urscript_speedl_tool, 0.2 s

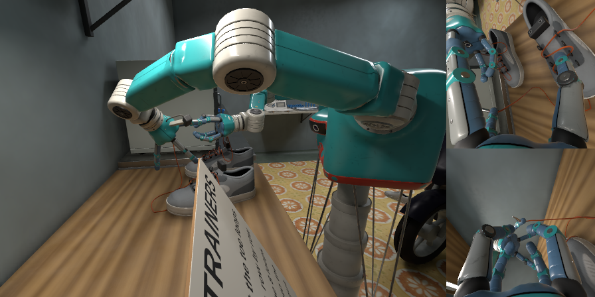R -91 157 705, -94 6 -33, 27 70 -66, 31, tips 0 -22 123, 22 0 123, 0 23 123, -22 0 123. L -125 188 618, 41 70 58, 56 31 -77, 126, tips 0 73 123, 96 0 109, 0 -73 123, -96 0 108. Base. Camera 364, -1 30 95, 100 3 0

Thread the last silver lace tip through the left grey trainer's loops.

speedl(in_tool([-0.003, -0.006, 0.009, -0.16, -0.02, -0.05]), a=5) # right
rq_move(193) # right
set_thumb([0.000, 0.000, 0.000]) # right
set_index([-0.007, 0.000, -0.001]) # right
set_middle([0.000, 0.000, 0.000]) # right
set_ring([0.005, 0.000, -0.002]) # right
speedl(in_tool([0.000, 0.000, 0.000, 0.00, 0.00, 0.00]), a=5) # left
rq_move(0) # left
set_thumb([0.000, 0.000, 0.000]) # left
set_index([0.000, 0.000, 0.000]) # left
set_middle([0.000, 0.000, 0.000]) # left
set_ring([0.000, 0.000, 0.000]) # left
set_base([0.000, 0.000, 0.00])
